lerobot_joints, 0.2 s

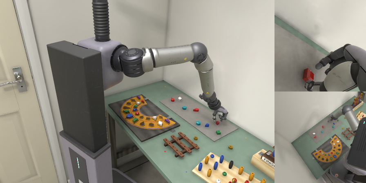R joints 104 39 0 79 32 18 -33, 500 -443 795, 0 0 -100, 74 -67 0, 15, tips 12 20 104, 13 59 105, 5 37 62, -8 34 55. Torso joints 831. Base. Camera -570 -684 1527, 69 54 -49, 62 -78 1
{"j1.pos": 104.2, "j2.pos": 39.0, "j3.pos": 0.0, "j4.pos": 79.4, "j5.pos": 32.1, "j6.pos": 18.4, "j7.pos": -32.9, "grip.pos": 19, "thumb_x.pos": 12.2, "thumb_y.pos": 20.0, "thumb_z.pos": 104.3, "index_x.pos": 13.0, "index_y.pos": 59.4, "index_z.pos": 105.4, "middle_x.pos": 5.3, "middle_y.pos": 36.7, "middle_z.pos": 62.0, "ring_x.pos": -8.2, "ring_y.pos": 33.7, "ring_z.pos": 55.4, "t1.pos": 831.2, "forward.pos": 0.0, "left.pos": 0.0, "turn_left.pos": 0.0}

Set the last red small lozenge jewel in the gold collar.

{"j1.pos": 101.3, "j2.pos": 39.2, "j3.pos": 1.8, "j4.pos": 77.3, "j5.pos": 31.3, "j6.pos": 18.4, "j7.pos": -32.2, "grip.pos": 6, "thumb_x.pos": 12.7, "thumb_y.pos": 25.9, "thumb_z.pos": 104.2, "index_x.pos": 13.0, "index_y.pos": 53.0, "index_z.pos": 105.4, "middle_x.pos": 5.1, "middle_y.pos": 36.9, "middle_z.pos": 61.7, "ring_x.pos": -8.3, "ring_y.pos": 33.9, "ring_z.pos": 55.1, "t1.pos": 831.2, "forward.pos": -0.1, "left.pos": 0.1, "turn_left.pos": 0.0}
